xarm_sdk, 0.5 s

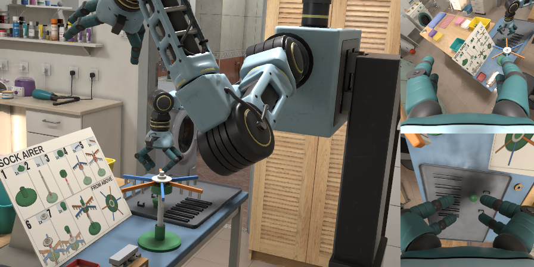R 515 -119 140, -1 0 -100, 99 13 -1, 37, tips 19 -27 111, 19 27 111, -19 27 112, -19 -27 111. L 367 380 562, 68 -47 -56, -71 -62 -33, 112, tips 19 66 131, 19 -66 131, -19 -66 131, -19 66 131. Base. Camera -215 1207 614, 40 -89 -22, -91 -42 5
right.set_servo_cartesian([515.2, -119.3, 140.0, -179.6, -0.2, 97.3])
right.set_gripper_position(284)
right.move_thumb(18.6, -26.8, 111.1)
right.move_index(18.6, 26.8, 111.1)
right.move_middle(-18.6, 27.3, 111.7)
right.move_ring(-18.6, -26.7, 111.0)
left.set_servo_cartesian([367.2, 379.5, 562.0, -149.5, -49.0, -72.6])
left.set_gripper_position(850)
left.move_thumb(18.6, 66.1, 131.0)
left.move_index(18.6, -66.1, 131.0)
left.move_middle(-18.6, -66.1, 131.0)
left.move_ring(-18.6, 66.2, 131.0)
base.move(0.0, 0.0, 0.0)

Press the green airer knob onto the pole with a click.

right.set_servo_cartesian([540.9, -165.0, 55.9, -179.6, 0.2, 90.0])
right.set_gripper_position(283)
right.move_thumb(18.6, -26.9, 111.1)
right.move_index(18.6, 26.8, 110.6)
right.move_middle(-18.6, 26.9, 111.1)
right.move_ring(-18.6, -26.4, 110.6)
left.set_servo_cartesian([367.3, 379.4, 562.0, -149.5, -49.1, -72.6])
